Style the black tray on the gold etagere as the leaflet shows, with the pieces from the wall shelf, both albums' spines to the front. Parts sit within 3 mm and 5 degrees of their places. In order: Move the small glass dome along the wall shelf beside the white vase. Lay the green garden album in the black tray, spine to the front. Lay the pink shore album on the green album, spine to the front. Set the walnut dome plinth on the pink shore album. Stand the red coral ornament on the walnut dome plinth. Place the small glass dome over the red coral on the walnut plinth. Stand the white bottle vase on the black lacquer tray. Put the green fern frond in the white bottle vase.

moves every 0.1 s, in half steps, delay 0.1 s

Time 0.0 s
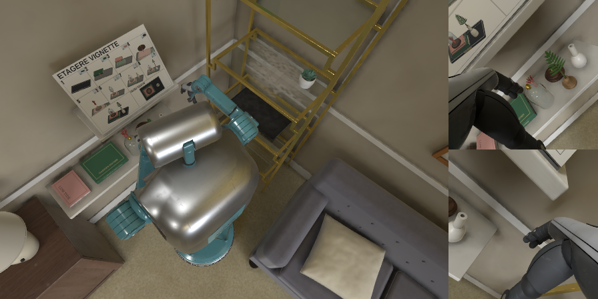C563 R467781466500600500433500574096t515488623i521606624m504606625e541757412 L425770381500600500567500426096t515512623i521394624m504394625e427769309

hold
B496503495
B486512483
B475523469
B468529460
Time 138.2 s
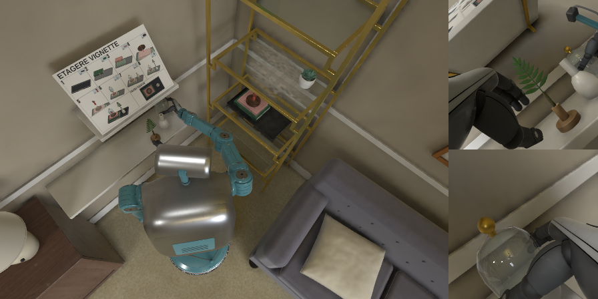C563 R422827484406532506506500600092t515492624i521604625m504593625e515797407 L425822409453566558542575449042t515482625i521425626m504424625e411842324

Rt500519503i500490503m500495500
Rt500515502m500492500
Rt500514501i500494501m500491499
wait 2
Rm500491500
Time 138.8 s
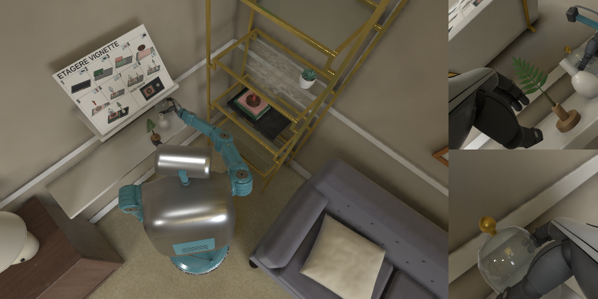C563 R421827484406532506506500600083t515497625i521597627m504594625e515797407 L425822409453566558542575449042t515482625i521425626m504424625e411842324

hold
hold
R503500501
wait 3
R500492500
R503484501
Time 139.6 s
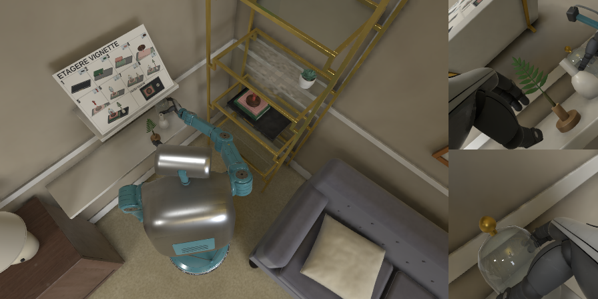C563 R422827484406532506506500600083t515497625i521597627m504594625e515797407 L425822409453566558542575449042t515482625i521425626m504424625e411842324

R510472502500504500500
R524466504500508500500
R550472508500516500500e557510505
R572484513500524500500e567524498
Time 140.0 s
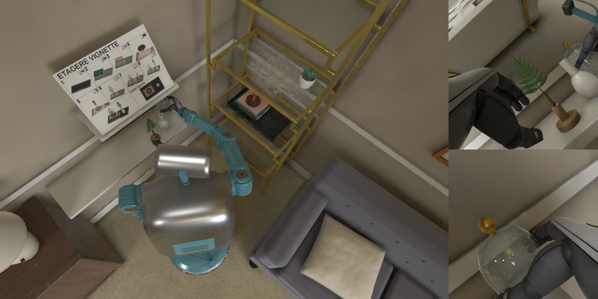C563 R424822485406533509509500600083t515497625i521597627m504594625e520797409 L425822409453566558542575449042t515482625i521425626m504424625e411842324

R589492516501530502500
R599496519501532502500
R601492520500532500500e561528483
R600486520500532500500e555516486
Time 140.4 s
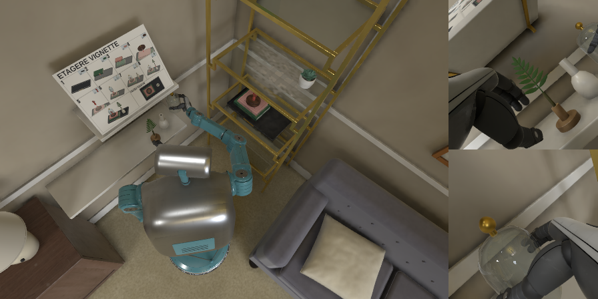C563 R442820489410533528530500595083t515497625i521597627m504594625e535804407 L425822410453566558542575449042t515482625i521425626m504424625e411842324

R595476520500534500500e548510489
R593468521500534500500e543504493
R594458523500534500500e539494498
R594454523500534500500e535490499
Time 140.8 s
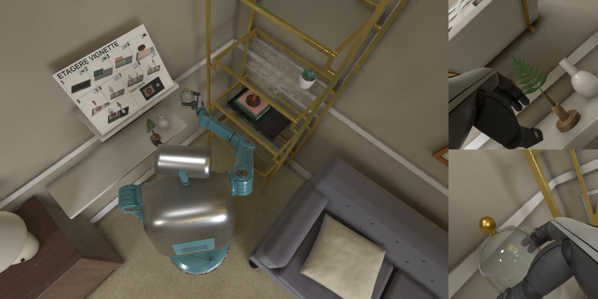C563 R464815494419533549552500585083t515497625i521597627m504594625e546806404 L425822410453566558542575449042t515482625i521425626m504424625e411842324

R592452524500534500500e529486500
R592454524500534500500e525484502
R591458522500530500500e527484501
R591466522500526500500e530486499
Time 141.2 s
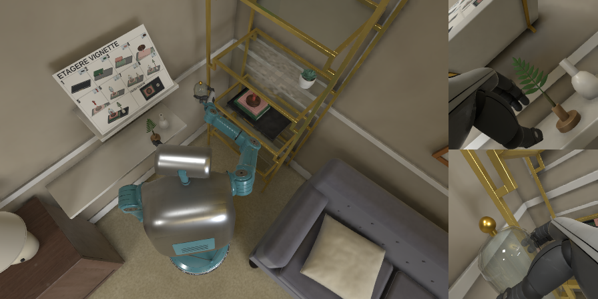C563 R484806499434533568572500570083t515497625i521597626m504594625e553803404 L425821410453566558542575449042t515482625i521425626m504424625e411842324

R589480521500518500500e540486495
R588492519e548488489
R590500518500504500500e553490482
R591502516e553490480
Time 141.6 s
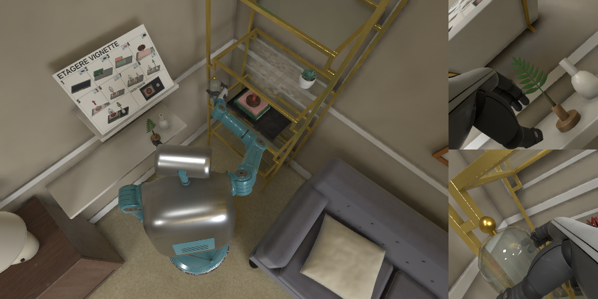C563 R504801504444533576580500559083t515497625i521597626m504594625e561801403 L425822410453566558542575449042t515482625i521425626m504424625e411842324

R589504516e550488479
R589504516e547486478
R589504516e544484480
R589504516e540484482
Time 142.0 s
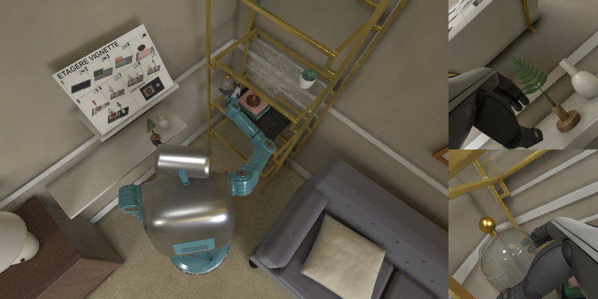C563 R523802508445533576581500559083t515497625i521597626m504594625e571798399 L425822410453566558542575449042t515482625i521425626m504424625e411842324

R589504516e536484482
R591504516500502500500e532482483
R591504516e526482486
R589504516e524482489
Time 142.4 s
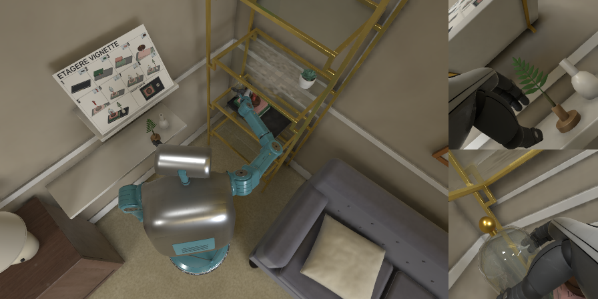C563 R542803511445533577581500558083t515497625i521597626m504594625e579794395 L425822410453566558542575449042t515482625i521425626m504424625e411842324

R589504516e521480493
R587504517
R577506513
R561514509500502500500
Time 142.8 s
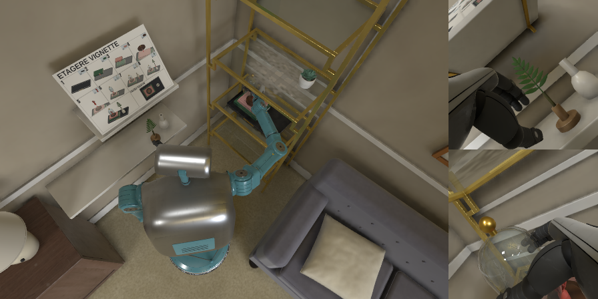C563 R561804515445533577581500558083t515497625i521597626m504594625e583790393 L425822410453566558542575449042t515482625i521425626m504424625e411842324

R538524507
R517536503
R503548503
R501550502
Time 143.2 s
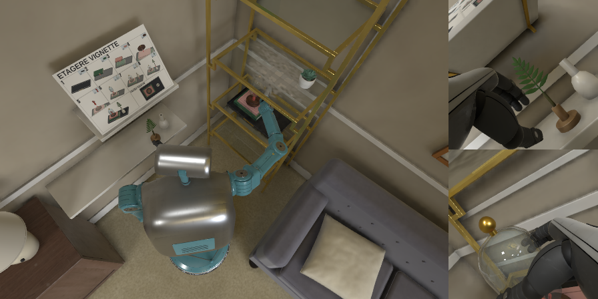C563 R570809516445533577582500558083t515497625i521597626m504594625e583791393 L425822409453566558542575449042t515482625i521425626m504424625e411842324

R500544500
R499532498
R499518498t501513502i499497501
hold
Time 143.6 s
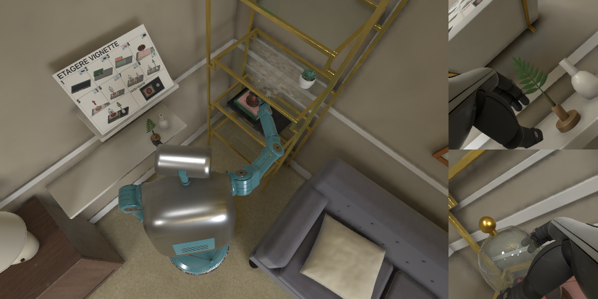C563 R570818516445533577582500558083t515497625i521597626m504594625e580796394 L425822410453566558542575449042t515482625i521425626m504424625e411842324

hold
hold
R497500499503500501500
R497502497505500502500
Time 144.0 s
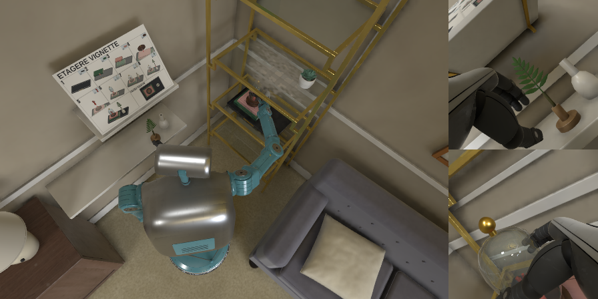C563 R570819516446533577582500558085t515497625i520599626m503594625e579796393 L425822409453566558542575449042t515482625i521425626m504424625e411842324

R495508498507500501500
R497514497505500502500
R499522498503500501500
R499526498
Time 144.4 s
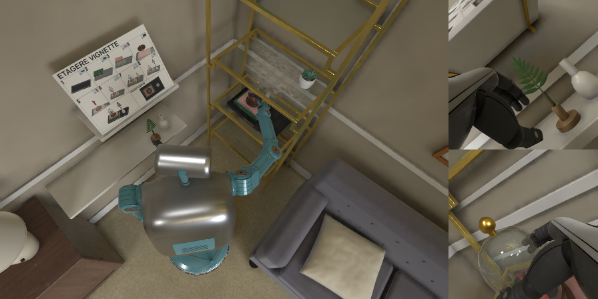C563 R570821516445529578582499558085t515497625i520599626m503594625e578800393 L425822410453566558542575449042t515482625i521425626m504424625e411842324

R500526500
R500526500
R500524500
R499522498
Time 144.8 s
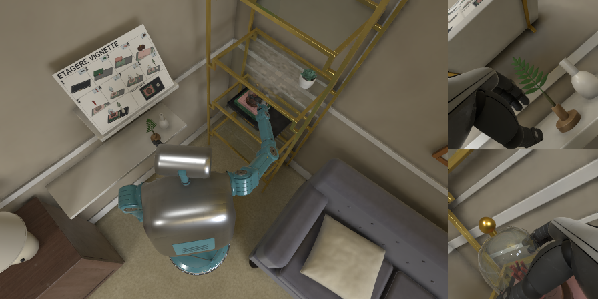C563 R570826516445529578582499558085t515497625i520599626m503594625e575804393 L425822409453566558542575449042t515482625i521425626m504424625e411842324

R500514500
R500508500t500510501i500496501m501493500
R500504500t500503500i500499500m500498500
Rt500499500i500501500m500501500
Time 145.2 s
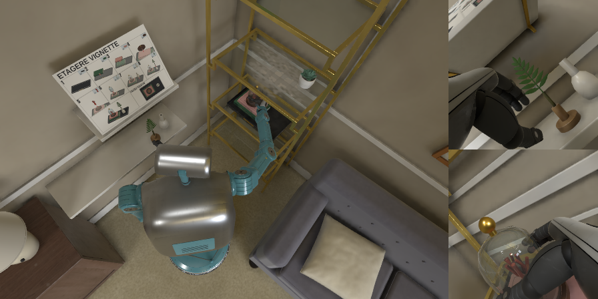C563 R569830516445529578582498558085t515497625i520599626m503594625e572805393 L425822409453566558542575449042t515482625i521425626m504424625e411842324

Rt500499500
Rt500499500i500502499m500502500
Rt500498500i500502499m500503500
Rt500495499i500506497m500507500
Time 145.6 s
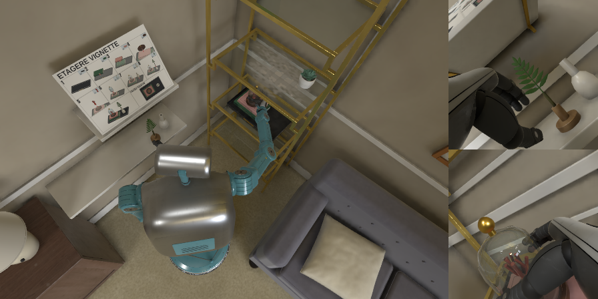C563 R569830516445529578582499558089t516494624i520600626m503596625e572805393 L425822409453566558542575449042t515482625i521425626m504424625e411842324

Rt500493498i500507497m500511499
Ri501505498
Ri501501500
Rm501501500
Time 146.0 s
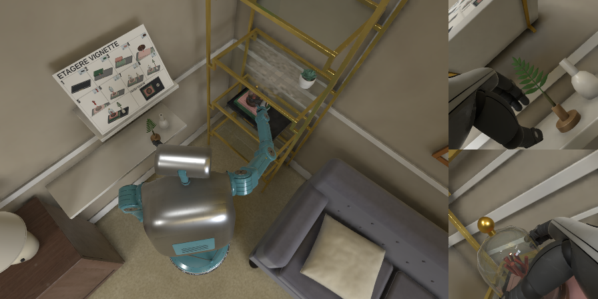C563 R570830516445529579582499558096t515487623i521607623m503607624e572806393 L425822409453566558542575449042t515482625i521425626m504424625e411842324

hold
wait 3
R504496494i500501500
R509494487
R520490476
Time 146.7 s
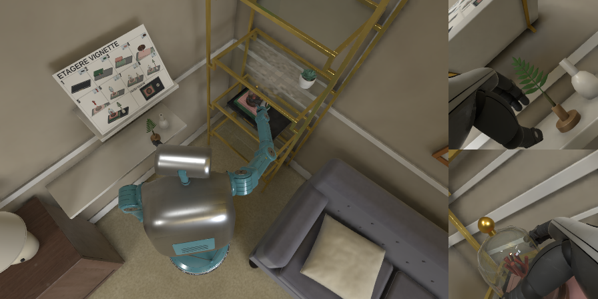C563 R570830515445529578582498558096t515487623i521607623m504607625e573806393 L425822410453566558542575449042t515482625i521425626m504424625e411842324

R526486466
R530484455
R531482453e553490452
R527484459e545486459
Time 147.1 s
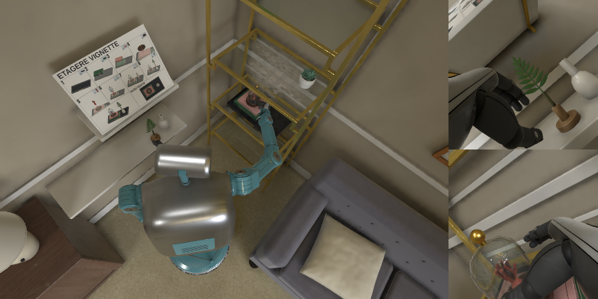C563 R575827508445529579582498557096t515487622i521607623m504607625e581806385 L425822409453566558542575449042t515482625i521425626m504424625e411842324

R521490468
R512496483
hold
R500498500
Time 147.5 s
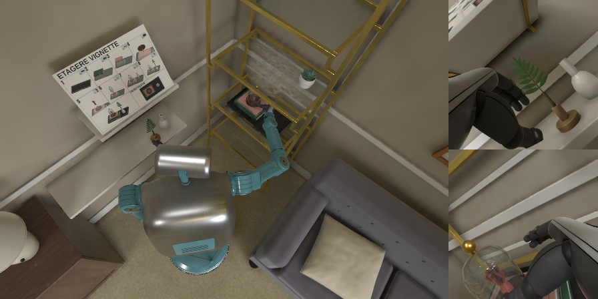C563 R579825501445529579582499557096t515487622i521607623m504607625e588804378 L425822409453566558542575449042t515482625i521425626m504424625e411842324

hold
R497498497t500502501i500498501m500498501
R483496486499496498500t500508502i500492502m500492501
R464492470498492496500t500511502i500488502m500489501
R443486451496490495500t500508501i500491501m500490500
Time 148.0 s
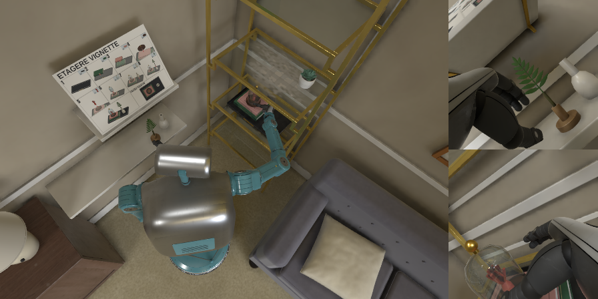C563 R578824500444529578581498558096t515489623i521604625m504604625e589804377 L425822410453566558542575449042t515482625i521425626m504424625e411842324

R426482439496488495500t500505500i500495500m500496500
R418480432496486495500t500504501e533480461
R416478431495484494500t500516501i500490501m500496500e532472468
R416478431495484494500t500503500i500498500m500499500e526470475
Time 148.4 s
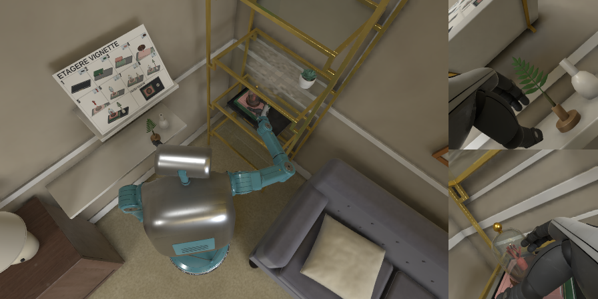C563 R563821488440533572576497565081t516499625i521594626m504596626e595802369 L425822409453566558542575449042t515482625i521425626m504424625e411842324

R414478432497484493500t500510500i500494501m500496500e519474480
R413480434497484493500t500492499i500505499m500501500
R410486442495484494500
R403492456495484494500
